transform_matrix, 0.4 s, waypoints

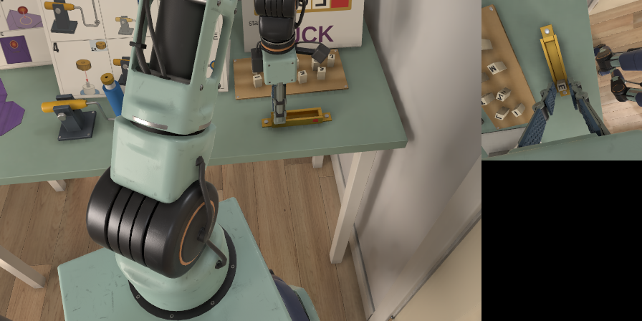R 350 -292 865, 0 0 -100, -95 32 0, 28. Base. Camera -209 -38 1560, 55 -15 -82, -37 -92 -8
matrix: -0.318 -0.948 -0.003 0.350 -0.948 0.318 0.001 -0.292 0.000 0.003 -1.000 0.865; gripper: 0.028
base: 0.000 0.000 0.000

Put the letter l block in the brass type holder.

matrix: -0.438 -0.899 0.016 0.382 -0.898 0.439 0.031 -0.295 -0.035 -0.001 -0.999 0.890
